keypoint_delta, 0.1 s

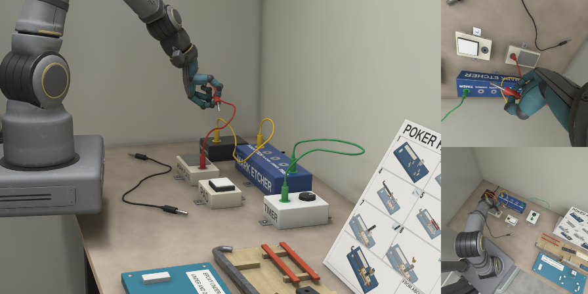R 3 351 1632, 89 44 -7, -37 82 44, 2, tips 15 27 90, 16 47 91, 6 38 52. Base. Camera 558, 0 27 96, 100 -1 0

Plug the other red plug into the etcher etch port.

R531511519505491532510479535t502517491i502485490m500500501 B500500500
